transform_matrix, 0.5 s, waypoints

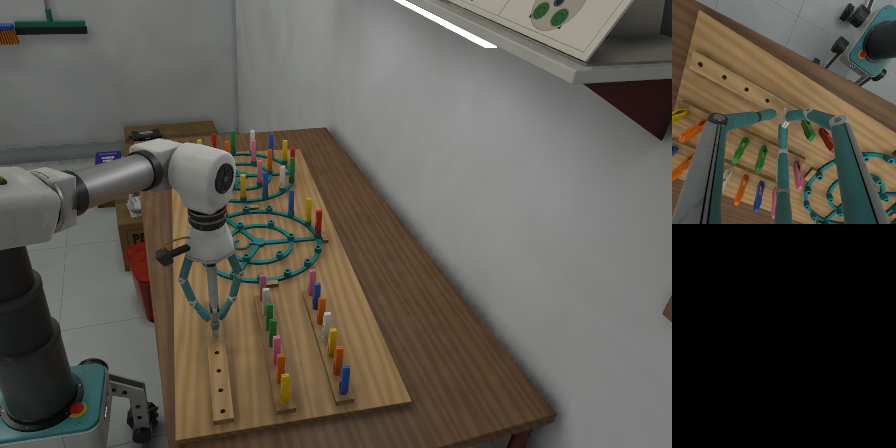R 447 -347 76, 0 0 -100, -1 100 0, 16, tips 0 -20 199, 10 4 199, -10 4 199. Base. Camera 436 -1111 769, 24 81 -54, 97 -24 7
matrix: -1.000 -0.006 0.000 0.447 -0.006 1.000 -0.001 -0.347 0.000 -0.001 -1.000 0.076; gripper: 0.016; thumb: 0.000 -0.020 0.199; index: 0.010 0.004 0.199; middle: -0.010 0.004 0.199
base: 0.000 0.000 0.000

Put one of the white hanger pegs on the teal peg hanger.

matrix: -1.000 -0.006 0.000 0.454 -0.006 1.000 -0.001 -0.329 0.000 -0.001 -1.000 0.152; gripper: 0.001; index: 0.003 0.003 0.197; middle: -0.004 0.004 0.197
